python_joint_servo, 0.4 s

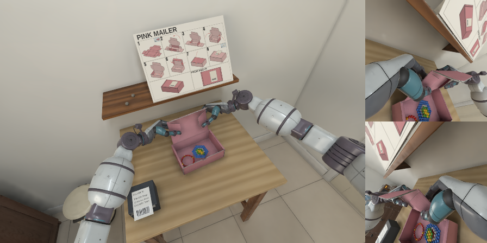R joints 83 37 -52 69 121 -59 16, 852 -107 917, -41 85 -32, 91 36 -22, 24, tips 21 37 152, 30 79 153, 6 83 154. L joints 78 33 -47 79 104 -49 33, 847 26 922, -30 -90 -32, -95 24 21, 4, tips 22 -42 152, 31 -68 153, 6 -65 153. Torso joints 411. Base. Camera 293 122 1551, 68 -16 -71, -33 -94 -11
right.servo_j([1.456, 0.649, -0.905, 1.201, 2.103, -1.028, 0.282])
right.gripper.move(0.024)
right.move_thumb(0.021, 0.037, 0.152)
right.move_index(0.030, 0.079, 0.153)
right.move_middle(0.006, 0.083, 0.154)
left.servo_j([1.362, 0.584, -0.815, 1.377, 1.821, -0.861, 0.569])
left.gripper.move(0.004)
left.move_thumb(0.022, -0.042, 0.152)
left.move_index(0.031, -0.068, 0.153)
left.move_middle(0.006, -0.065, 0.153)
torso.move(0.411)
base.move(0.000, 0.000, 0.000)

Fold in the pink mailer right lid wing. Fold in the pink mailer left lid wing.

right.servo_j([1.465, 0.642, -0.913, 1.184, 2.113, -1.037, 0.269])
right.gripper.move(0.011)
right.move_thumb(0.022, 0.047, 0.150)
right.move_index(0.030, 0.074, 0.153)
right.move_middle(0.006, 0.080, 0.153)
left.servo_j([1.361, 0.582, -0.814, 1.376, 1.824, -0.863, 0.564])
left.gripper.move(0.000)
left.move_thumb(0.024, -0.064, 0.144)
left.move_index(0.030, -0.052, 0.147)
left.move_middle(0.006, -0.058, 0.149)
